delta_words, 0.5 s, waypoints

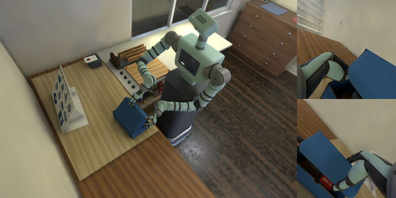R -1 1064 771, -16 98 -13, -74 -21 -64, 76, tips 13 -2 105, 17 86 105, 3 86 105. L 67 1131 643, -92 26 -29, -30 0 95, 1, tips 13 -30 105, 18 -45 106, 3 -44 104. Base. Camera 2050, 7 79 61, 100 -9 0

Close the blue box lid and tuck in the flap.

R left 1 down 1 tipaway 0 close 9t500506501i500497501m500498500 L right 40 away 20 cw 1 open 10t500506499i499491500m500492500 B500500500
